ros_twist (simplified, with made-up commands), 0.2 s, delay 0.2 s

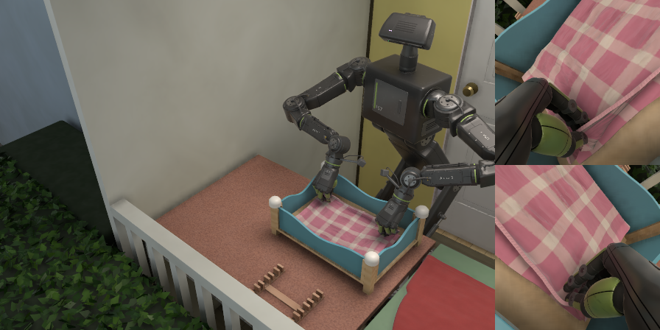R 433 37 69, -12 -15 -98, 92 34 -17, 0, tips 16 40 125, 26 52 126, 3 47 125, -10 43 56, -22 42 51. L 393 300 71, -18 0 -98, -98 0 18, 0, tips 16 -37 125, 26 -48 125, 8 -48 126, -10 -43 56, -22 -42 51. Base. Camera 1438 1123 1281, -42 -70 -58, -83 56 -6

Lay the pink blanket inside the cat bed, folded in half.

right_twist: {linear: {x: -0.049, y: -0.011, z: 0.019}, angular: {x: 0.00, y: 0.00, z: 0.00}}
right_gripper: {position: 0.015}
right_thumb: {thumb_x: -0.010, thumb_y: -0.155, thumb_z: 0.032}
right_index: {index_x: 0.021, index_y: 0.130, index_z: 0.024}
right_middle: {middle_x: 0.001, middle_y: 0.120, middle_z: 0.019}
right_ring: {ring_x: 0.000, ring_y: -0.009, ring_z: 0.024}
right_little: {little_x: 0.003, little_y: -0.009, little_z: 0.023}
left_twist: {linear: {x: -0.048, y: -0.011, z: 0.018}, angular: {x: 0.00, y: 0.00, z: 0.00}}
left_gripper: {position: 0.016}
left_thumb: {thumb_x: -0.007, thumb_y: 0.146, thumb_z: 0.030}
left_index: {index_x: 0.017, index_y: -0.121, index_z: 0.018}
left_middle: {middle_x: 0.010, middle_y: -0.125, middle_z: 0.020}
left_ring: {ring_x: 0.000, ring_y: 0.006, ring_z: 0.024}
left_little: {little_x: 0.000, little_y: 0.008, little_z: 0.028}
cmd_vel: {linear: {x: 0.000, y: 0.000}, angular: {z: 0.00}}
